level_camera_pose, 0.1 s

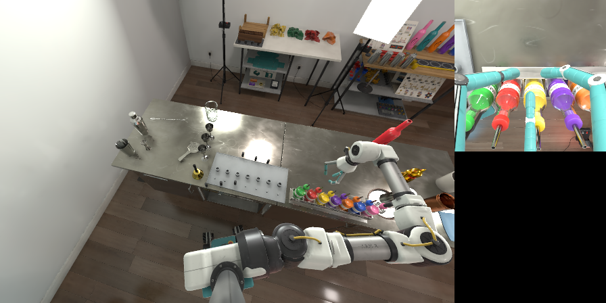R 575 933 369, 1 100 0, 70 0 -71, 35, tips 0 -24 199, 21 12 199, -21 12 199. Base. Camera 1146, -1 87 50, 100 1 0
R644733342501600500570500429035t500500500i500500500m500500500 B500500500

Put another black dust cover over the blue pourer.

R630740351500600500571500429035
